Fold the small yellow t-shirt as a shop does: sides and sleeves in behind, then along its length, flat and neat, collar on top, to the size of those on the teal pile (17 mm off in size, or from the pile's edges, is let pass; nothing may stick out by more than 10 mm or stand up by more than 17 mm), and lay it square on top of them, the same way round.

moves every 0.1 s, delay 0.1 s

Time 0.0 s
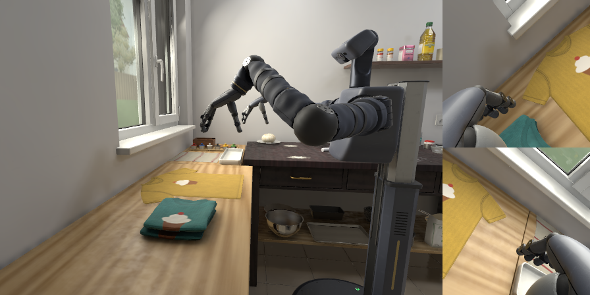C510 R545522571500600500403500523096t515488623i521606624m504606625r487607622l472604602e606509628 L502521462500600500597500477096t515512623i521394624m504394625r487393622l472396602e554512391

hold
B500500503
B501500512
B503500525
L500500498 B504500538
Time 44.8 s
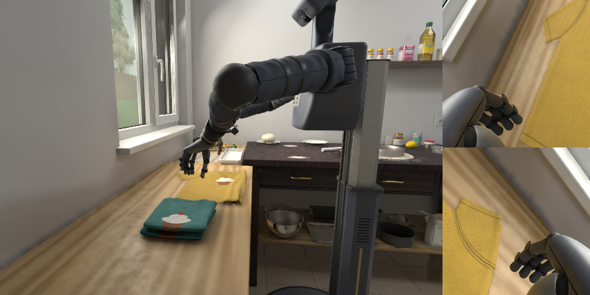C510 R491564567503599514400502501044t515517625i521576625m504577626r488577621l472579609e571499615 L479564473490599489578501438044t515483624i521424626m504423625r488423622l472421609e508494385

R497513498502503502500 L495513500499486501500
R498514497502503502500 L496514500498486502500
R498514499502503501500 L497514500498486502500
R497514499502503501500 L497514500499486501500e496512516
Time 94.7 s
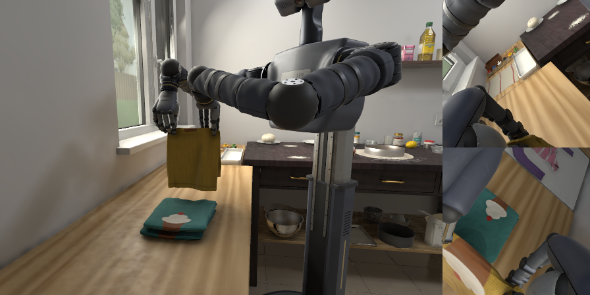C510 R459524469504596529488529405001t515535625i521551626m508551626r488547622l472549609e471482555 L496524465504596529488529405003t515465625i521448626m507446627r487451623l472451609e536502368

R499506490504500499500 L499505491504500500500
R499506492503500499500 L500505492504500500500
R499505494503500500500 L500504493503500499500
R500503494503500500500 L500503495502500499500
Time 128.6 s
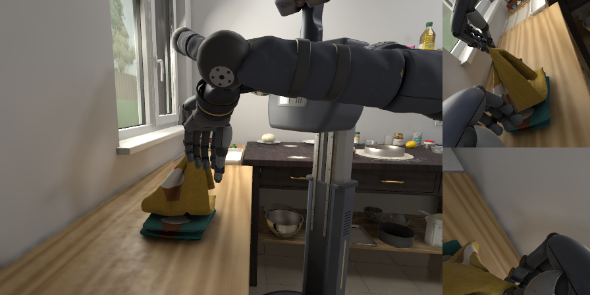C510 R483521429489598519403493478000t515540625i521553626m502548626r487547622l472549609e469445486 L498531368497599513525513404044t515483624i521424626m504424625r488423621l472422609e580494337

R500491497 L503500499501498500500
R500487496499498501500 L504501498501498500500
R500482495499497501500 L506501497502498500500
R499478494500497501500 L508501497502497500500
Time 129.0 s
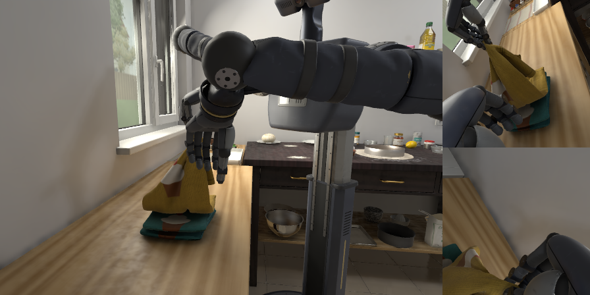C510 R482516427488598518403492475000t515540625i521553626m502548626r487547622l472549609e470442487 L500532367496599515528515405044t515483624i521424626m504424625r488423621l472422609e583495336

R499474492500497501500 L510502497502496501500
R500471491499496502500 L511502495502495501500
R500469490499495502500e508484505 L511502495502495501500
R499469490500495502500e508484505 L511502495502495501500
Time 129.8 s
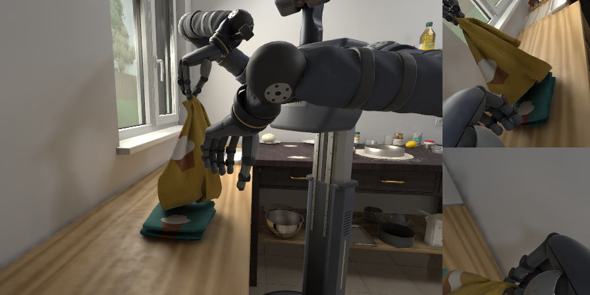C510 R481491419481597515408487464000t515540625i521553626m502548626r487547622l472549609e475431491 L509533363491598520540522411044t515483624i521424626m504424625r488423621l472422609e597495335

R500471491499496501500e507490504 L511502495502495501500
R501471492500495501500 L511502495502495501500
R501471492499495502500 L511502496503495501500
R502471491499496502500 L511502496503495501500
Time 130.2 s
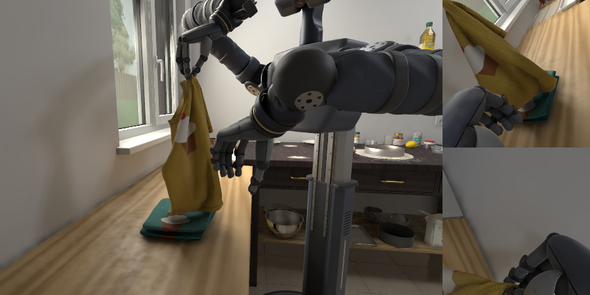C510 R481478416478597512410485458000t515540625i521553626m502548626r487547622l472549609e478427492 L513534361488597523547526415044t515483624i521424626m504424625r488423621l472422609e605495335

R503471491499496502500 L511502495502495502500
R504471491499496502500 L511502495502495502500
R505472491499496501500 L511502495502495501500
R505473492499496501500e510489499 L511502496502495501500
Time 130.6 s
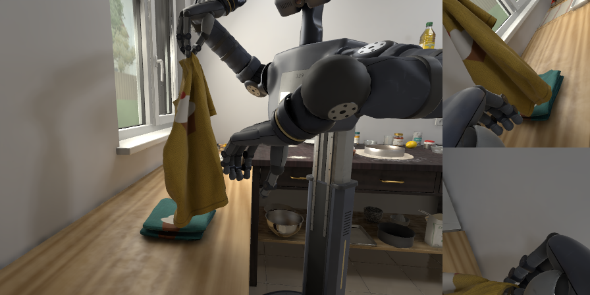C510 R483466411475596510413482453000t515540625i521553626m502548626r487547622l472549609e481423492 L518535359484595525552530420044t515483624i521424626m504424625r488423621l472422609e613494335

R504475493499497502500 L509502496502495501500
R504479494499497502500 L508502497502496501500
R503484495 L507501498501497501500
R502487496499498500500 L505501498501498501500
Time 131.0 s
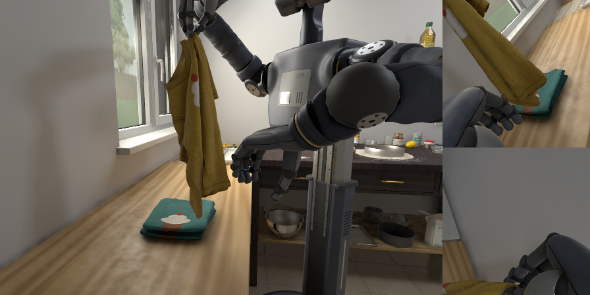C510 R484457408472596508416480450000t515540625i521553626m502548626r487547622l472549609e485420491 L521536358481595526557533424044t515483624i521424626m504424625r488423621l472422609e619492336

R501491497 L503501498
R501495499
L501500500500499500500
R500499500
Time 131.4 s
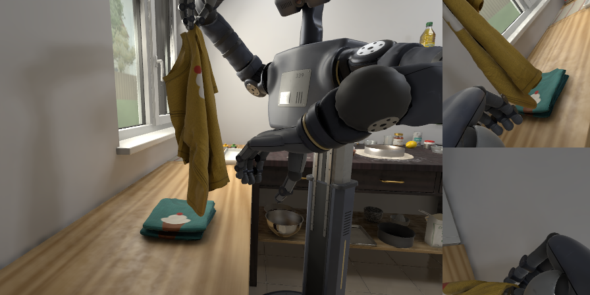C510 R485454408473596507416480449000t515540625i521553626m502548626r487547622l472549609e485419491 L522536357480594526557533425044t515483624i521424626m504424625r488423621l472422609e620491336

hold
hold
hold
hold
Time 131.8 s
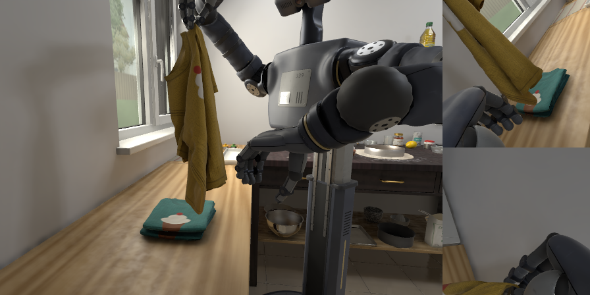C510 R485454407472596507416480449000t515540625i521553626m502548626r487547622l472549609e485419491 L522536357480594526558533425044t515483624i521424626m504424625r488423621l472422609e620491336

hold
hold
hold
hold
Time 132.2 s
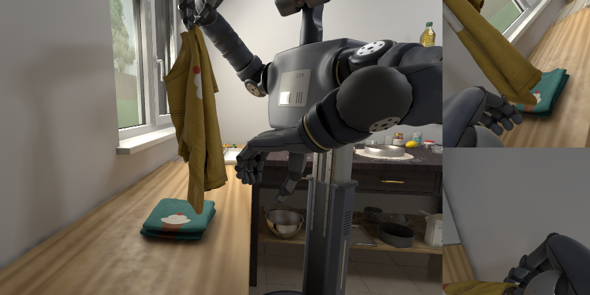C510 R485454407472596507416480449000t515540625i521553626m502548626r487547622l472549609e485419491 L522536357480594526558533425044t515483624i521424626m504424625r488423621l472422609e620491336

hold
hold
hold
hold
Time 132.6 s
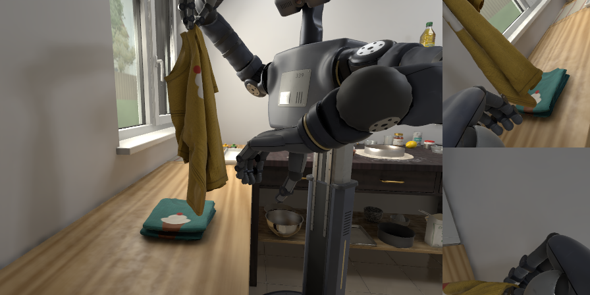C510 R485454407472596507416480449000t515540625i521553626m502548626r487547622l472549609e485419491 L522536357480594526558533425044t515483624i521424626m504424625r488423621l472422609e620491336

hold
hold
hold
hold
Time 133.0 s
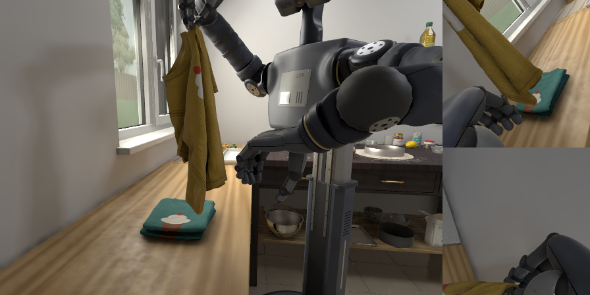C510 R485454407472596507416480449000t515540625i521553626m502548626r487547622l472549609e485419491 L522536357480594526558533425044t515483624i521424626m504424625r488423621l472422609e620491336

hold
hold
hold
hold
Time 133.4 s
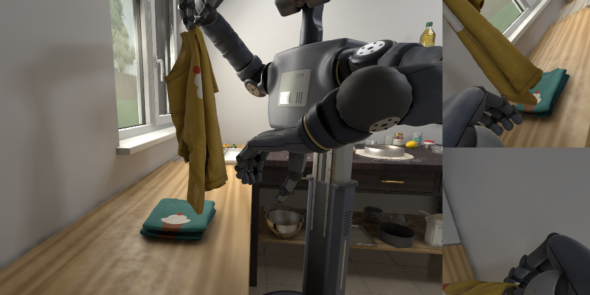C510 R485454407472596507416480449000t515540625i521553626m502548626r487547622l472549609e485419491 L522536357480594526558533425044t515483624i521424626m504424625r488423621l472422609e620491336

hold
hold
hold
hold
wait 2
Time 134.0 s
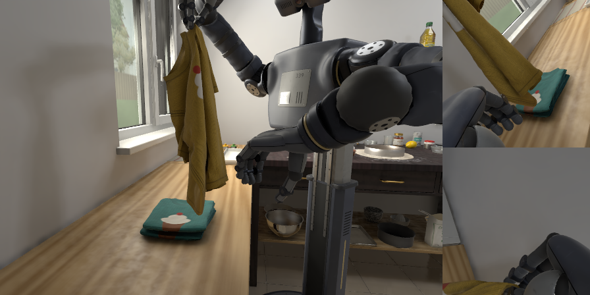C510 R485454407472596507416480449000t515540625i521553626m502548626r487547622l472549609e485419491 L522536357480594526558533425044t515483624i521424626m504424625r488423621l472422609e620491336

hold
hold
hold
hold
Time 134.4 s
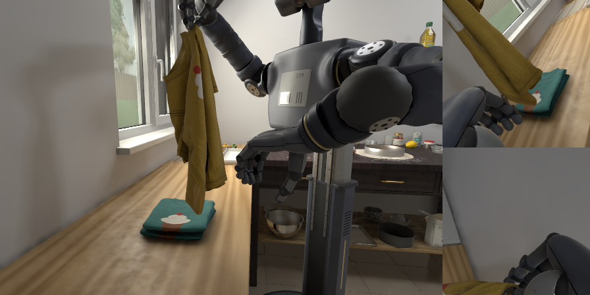C510 R485454407472596507416480449000t515540625i521553626m502548626r487547622l472549609e485419491 L522536357480594526558533425044t515483624i521424626m504424625r488423621l472422609e620491336

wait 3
Le500509502
Le500514503
Le500517504
Le499517504
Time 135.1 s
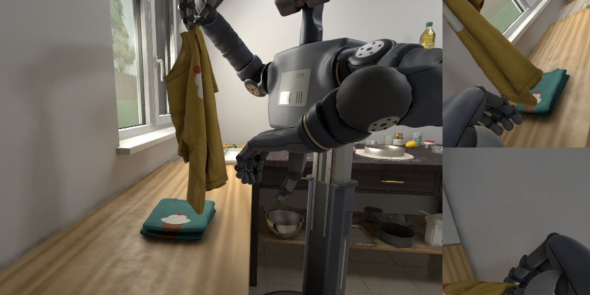C510 R485454407472596507416480449000t515540625i521553626m502548626r487547622l472549609e485419491 L522536357480594526558533425044t515483624i521424626m504424625r488423621l472422609e620496338

Le498516504
Le498518505
Le497521506
Le496522507
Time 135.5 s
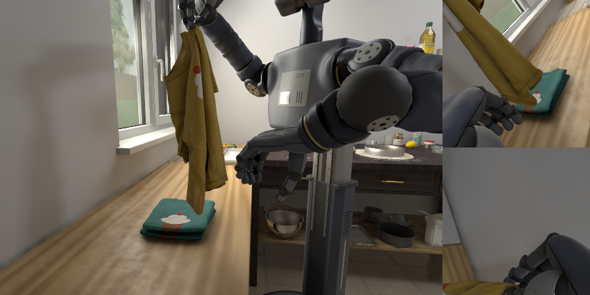C510 R485454407473596507416480449000t515540625i521553626m502548626r487547622l472549609e485419491 L522536357480594527558533425044t515483624i521424626m504424625r488423621l472422609e620504340

Lt500505500i500495500m500495500r500495500l501496500e496519507
L500500501
R500500500 L500500501500498501500l500496500
R500500499 L500499502500496502500
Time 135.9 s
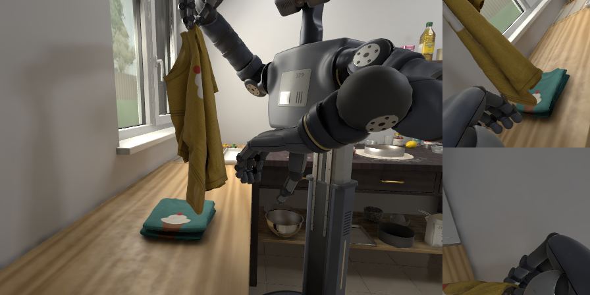C510 R485454407472596507416480449000t515540625i521553626m502548626r487547622l472549609e485419491 L522536357479594526558534426052t515487624i521420626m504419626r487419621l473418609e619509342

L501500503501495502500
R500499498 L501500503501494503500
R499499497 L500500504501492504500
R499500497 L500500504501490505500
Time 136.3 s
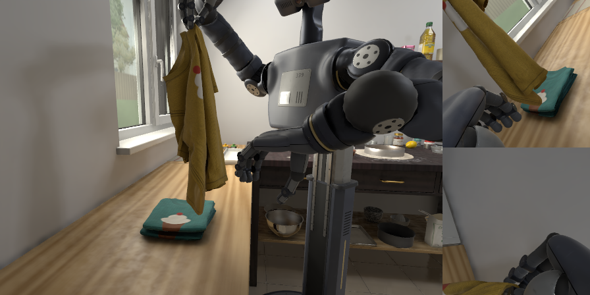C510 R484454407473596507416480449000t515540625i521553626m502548626r487547622l472549609e485419490 L522536358474593526563537431054t515488624i521419626m504419626r487418621l472417609e625507343

R499500497 L500500505501489506500
R499500496 L500500506501487506500
R499500496 L500500507501486507500
R498500495 L500500507501485507500
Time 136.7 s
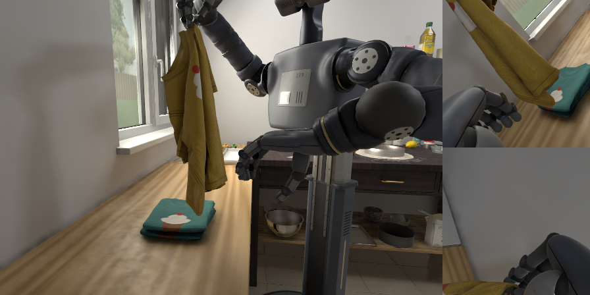C510 R484454405473596507416480449000t515540625i521553626m502548626r487547622l472549609e486420488 L521536360462590521571543444054t515488624i521419626m504419626r487418621l472417609e634502345

R498499494 L500501507501485507500
R498500494 L499501506501485507500
R498500493 L499501506501485507500e513484503
R498500492 L499501506501485507500e509483501
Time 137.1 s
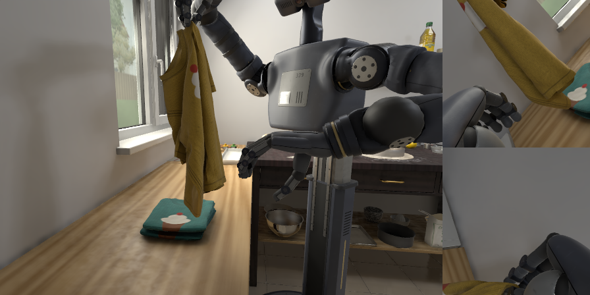C510 R483454402473596507416480449000t515540625i521553626m502548626r487547622l472549609e486420486 L521536362449585512576552461054t515488624i521419626m504419626r487418621l472417609e642495346

R498500492 L499501507501485507500
R497500492 L499500507501486507500
R497500492 L498500507501486507500
R497499491500500501500 L498500507501485508500
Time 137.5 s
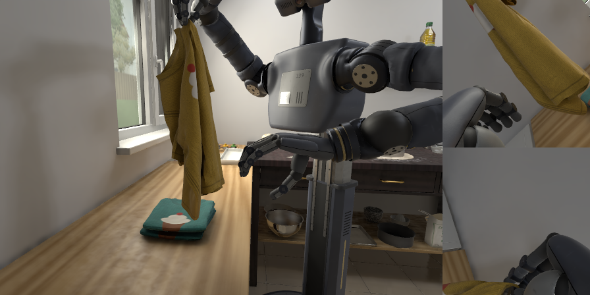C510 R482454399473596507416480449000t515540625i521553626m502548626r487547622l472549609e487421483 L520536365439579502577560479054t515488624i521419626m504419626r487418621l472417609e641486344

R497499490 L499500505500484508500
R497500490 L499501506501485507500
R498500490 L499501506501485506500
R497500490 L498501507501485506500
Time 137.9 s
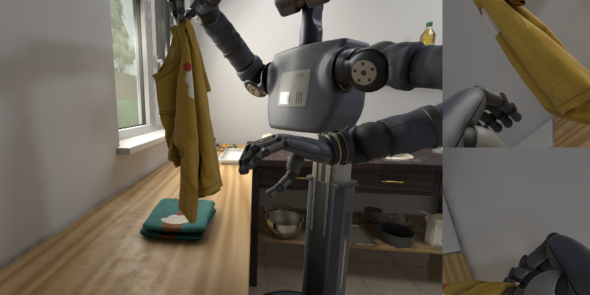C510 R480454394472596507417479449000t515540625i521553626m502548626r487547622l472549609e488422479 L519536367432572488573569497054t515488624i521419626m504419626r488418621l472417609e642495347

R496500489 L498501507501486507500
R496500490 L497501507501486507500
R497500490 L497500507501485507500
R498499491 L497500507501485507500e496550530
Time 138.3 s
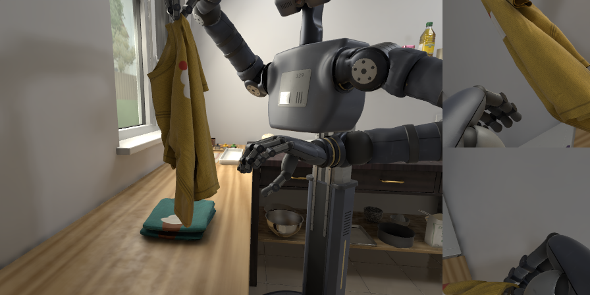C510 R479454390472596507417479449000t515540625i521553626m502548626r487547622l472549609e489423475 L518536370429565474564575514054t515488624i521419626m504419626r488418621l472417609e642515355

R498499492 L498501507501485507500e495548534
R497499492 L498501507501486507500e492544536
R497500492 L497500507502487507500e490539535
R498500493 L497501506507489508500e490531531
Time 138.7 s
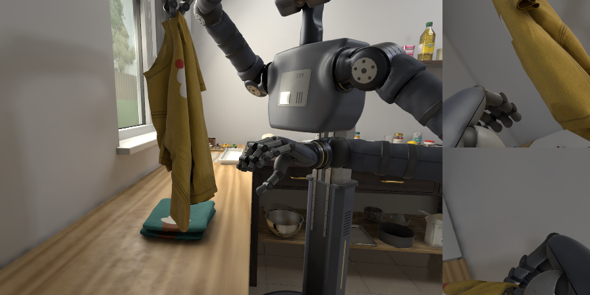C510 R478454386472596507417479449000t515540625i521553626m502548626r487547622l472549609e491424472 L517536372430559460552581528054t515488624i521419626m504419626r487418621l472417609e639534370

R498500493 L497501505510491508500e491524527
R498500494 L497500504511491509500e491521526
R499500495 L497500505511491509500e490520527
R499500495 L497500506511492509500e490518527
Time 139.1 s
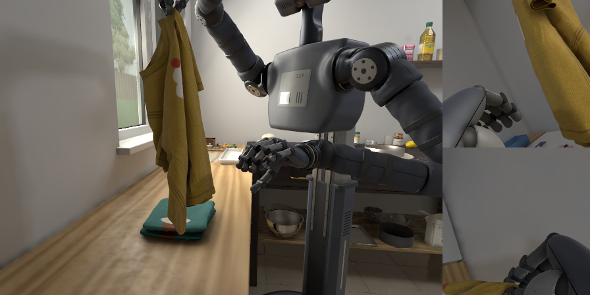C510 R477454383472596507417479449000t515540625i521553626m502548626r487547622l472549609e492425470 L516536374429556458536581546054t515488624i521419626m504419626r487418621l472417609e635544382

R498500496 L497501506511492509500
R499500496 L497500505511492509500
R499500496 L497500505511492508500
R499499497 L497501504511492508500
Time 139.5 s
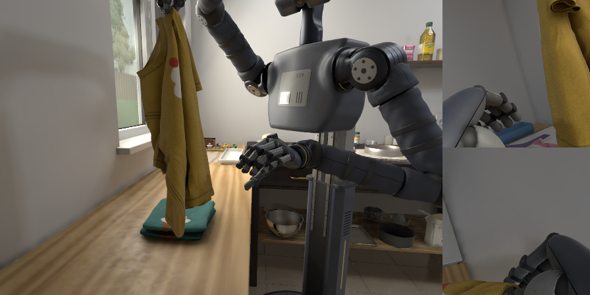C510 R476454381472596507417479449000t515540625i521553626m502548626r487547622l472549609e493425468 L515536376427553458519575563054t515488624i521419626m504419626r487418621l472417609e630550393

R499499498 L496501505511491509500
L496500505511491509500
R499500499 L496500505511492509500
L496501505511492509500
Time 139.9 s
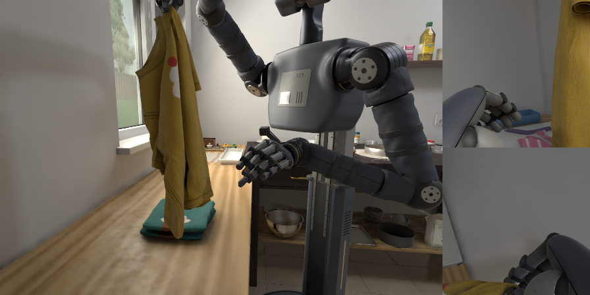C510 R476454380472596507417479449000t515540625i521553626m502548626r487547622l472549609e493426468 L513537378425551457501565576054t515488624i521419626m504419626r487418621l472417609e624555404

L497501505511492509500
L497501505511492508500e483506512
R501499500 L496501505511492508500e480505502
L496500505511492509500e479504500
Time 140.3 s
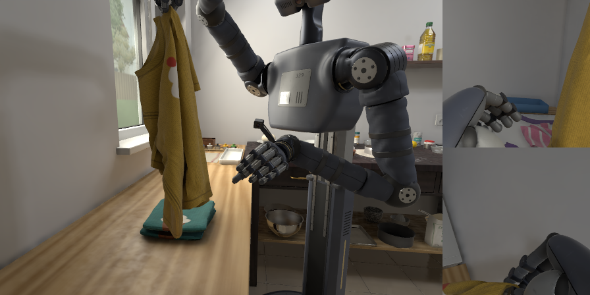C510 R476454380472596507417479449000t515540625i521553626m502548626r487547622l472549609e493426467 L511537380424548456483550585054t515488624i521419626m504419626r487418621l472417609e617558410

L496501505511491509500e479503501
L496501505511491508500e478503501
L495500505511492508500e479503500
L495501505512492509500e479502500
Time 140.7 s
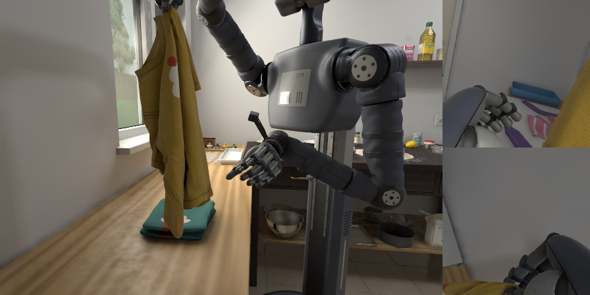C510 R476454380472596507417479449000t515540625i521553626m502548626r487547622l472549609e493426467 L510537382424546454466533588054t515488624i521419626m504419626r487418621l472417609e608559411

L496501505511492509500e481502503
L496501504510493507500e484501509
L497500504509494506500e487501513
L497500504507495506500
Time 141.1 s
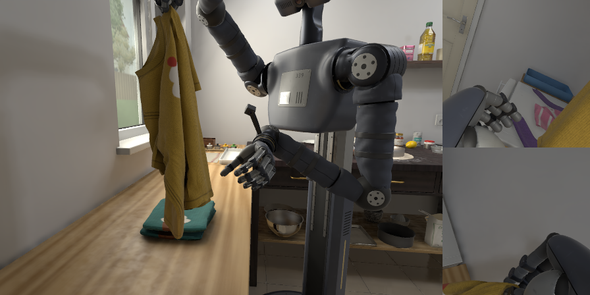C510 R476454380472596507417479449000t515540625i521553626m502548626r487547622l472549609e493426467 L508538384424544453454514588054t515488624i521419626m504419626r488418621l472417609e600559414

L498500503506495505500
L498500501505496504500
L499500501503497502500
L499500501502498501500
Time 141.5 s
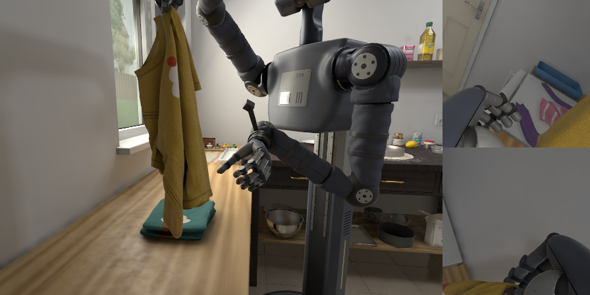C510 R476454380472596507417479449000t515540625i521553626m502548626r487547622l472549609e493426467 L507538385424543451447503585054t515488624i521419626m504419626r488418621l472417609e597559418

hold
L500500500501500501500
hold
hold
